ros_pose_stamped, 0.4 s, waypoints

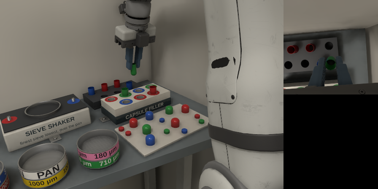R 575 -138 95, 26 1 -97, 3 -100 0, 18. Camera -38 210 305, 78 -47 -41, -54 -84 -5
pose: {position: {x: 0.5751, y: -0.1377, z: 0.0949}, orientation: {x: -0.991, y: -0.014, z: -0.129, w: 0.003}}
gripper: {position: 0.0183}

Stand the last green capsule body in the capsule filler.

pose: {position: {x: 0.5002, y: -0.1469, z: 0.0912}, orientation: {x: -0.992, y: -0.013, z: -0.128, w: 0.003}}
gripper: {position: 0.0153}
